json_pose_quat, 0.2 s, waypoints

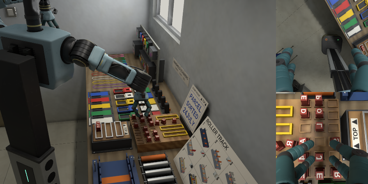R 373 -385 68, -38 -26 -89, -58 82 1, 29, tips 19 -23 131, 19 23 131, -19 23 131, -19 -23 131. L 353 213 464, 0 0 -100, 0 -100 0, 112, tips 19 66 131, 19 -66 131, -19 -66 131, -19 66 131. Base. Camera -768 -871 911, 79 36 -49, 42 -91 2
{"right": {"position": [0.373, -0.385, 0.068], "rotation": [0.227, 0.295, -0.926, 0.068], "gripper": 0.029, "thumb": [0.019, -0.023, 0.131], "index": [0.019, 0.023, 0.131], "middle": [-0.019, 0.023, 0.131], "ring": [-0.019, -0.023, 0.131]}, "left": {"position": [0.353, 0.213, 0.464], "rotation": [0.000, 1.000, 0.001, -0.001], "gripper": 0.112, "thumb": [0.019, 0.066, 0.131], "index": [0.019, -0.066, 0.131], "middle": [-0.019, -0.066, 0.131], "ring": [-0.019, 0.066, 0.131]}, "base": [0.000, 0.000, 0.000]}

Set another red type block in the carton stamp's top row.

{"right": {"position": [0.377, -0.390, 0.059], "rotation": [0.225, 0.298, -0.925, 0.071], "ring": [-0.019, -0.022, 0.131]}, "left": {"position": [0.352, 0.213, 0.464]}}
